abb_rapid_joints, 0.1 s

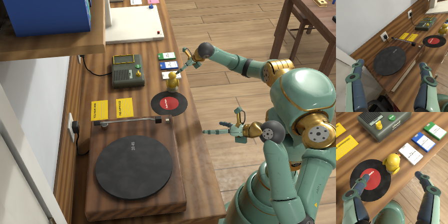R joints 0 55 27 119 35 -96 131, 350 -448 150, 48 -40 -78, -65 -76 0, 72, tips 0 -42 96, 0 41 97. L joints 64 54 -22 143 -110 76 -78, 356 98 342, 73 -57 -38, -69 -61 -39, 83, tips 0 50 96, 0 -49 97. Torso joints 398. Camera 581 717 1053, -10 -70 -71, -99 14 0
T_ROB_R: MoveAbsJ [0.0,54.6,27.5,119.1,35.4,-96.4,131.3], vmax, fine, tool0;
T_ROB_R: g_MoveTo 72.0;
T_ROB_R: Set_thumb [0.0,-41.6,96.4];
T_ROB_R: Set_index [0.0,41.3,96.9];
T_ROB_L: MoveAbsJ [63.7,54.4,-21.7,142.5,-109.6,76.3,-78.2], vmax, fine, tool0;
T_ROB_L: g_MoveTo 83.2;
T_ROB_L: Set_thumb [0.0,49.7,96.4];
T_ROB_L: Set_index [0.0,-49.4,96.7];
Set_torso [398.1];

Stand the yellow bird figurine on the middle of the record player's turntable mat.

T_ROB_R: MoveAbsJ [0.0,54.4,26.8,119.0,34.5,-97.1,132.3], vmax, fine, tool0;
T_ROB_R: Set_thumb [0.0,-42.0,96.6];
T_ROB_R: Set_index [0.0,41.3,97.2];
